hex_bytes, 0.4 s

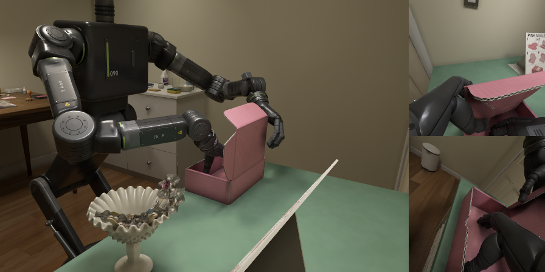R 59 414 914, 2 100 1, 78 -2 63, 96, tips 15 -8 123, 21 104 125, 4 104 125, -13 105 121, -28 103 103. L 186 289 930, -35 77 -54, -84 0 55, 52, tips 15 -7 124, 21 -74 126, 3 -74 125, -12 -74 121, -28 -77 110. Base. Camera 1209, 1 29 96, 100 -3 0

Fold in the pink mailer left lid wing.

80080080080080080024880080080080080080080080080080080080080080080076F8397848008008008998047C880C80080080080D8037FF800800800800800800800800800
